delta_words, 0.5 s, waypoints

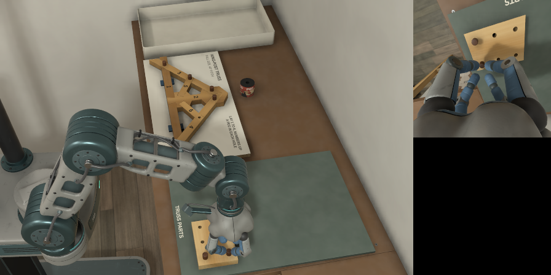R 38 1038 611, 0 100 0, 78 0 63, 24, tips 0 -21 157, 21 0 157, 0 22 157, -21 0 157. Base. Camera 1115, -1 73 68, 100 2 0

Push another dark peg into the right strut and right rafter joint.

R down 24 cw 1 close 1t500500500i500500500m500500500r500500500 B500500500
